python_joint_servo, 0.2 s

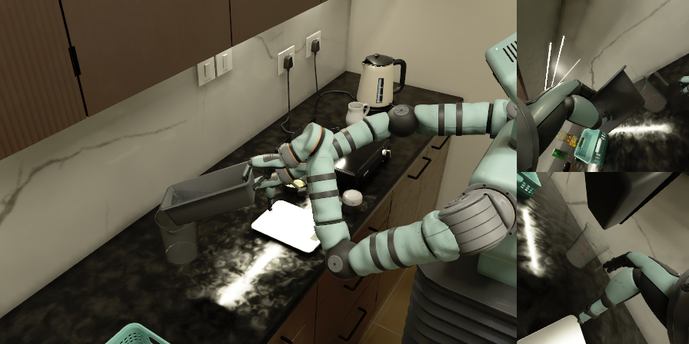R joints 90 5 -96 43 -128 21 -133, 636 156 127, 28 22 -93, 74 57 35, 81, tips 13 -10 103, 18 89 104, 3 90 105. L joints 49 17 -9 107 31 -140 88, 563 260 282, 26 28 -92, -77 -52 -37, 0, tips 12 -33 103, 17 -47 103, 3 -43 105. Torso joints 319. Camera -65 1087 1023, 49 -67 -56, -82 -58 -2
right.servo_j([1.576, 0.094, -1.683, 0.747, -2.235, 0.367, -2.318])
right.gripper.move(0.081)
right.move_thumb(0.013, -0.010, 0.103)
right.move_index(0.018, 0.089, 0.104)
right.move_middle(0.003, 0.090, 0.105)
left.servo_j([0.850, 0.291, -0.159, 1.865, 0.533, -2.447, 1.537])
left.gripper.move(0.000)
left.move_thumb(0.012, -0.033, 0.103)
left.move_index(0.017, -0.047, 0.103)
left.move_middle(0.003, -0.043, 0.105)
torso.move(0.319)

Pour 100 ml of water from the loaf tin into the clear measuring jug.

right.servo_j([1.576, 0.098, -1.682, 0.754, -2.246, 0.370, -2.309])
left.servo_j([0.844, 0.307, -0.183, 1.882, 0.514, -2.429, 1.543])
left.move_thumb(0.019, -0.068, 0.080)
left.move_index(0.016, -0.038, 0.100)
left.move_middle(0.005, -0.023, 0.090)
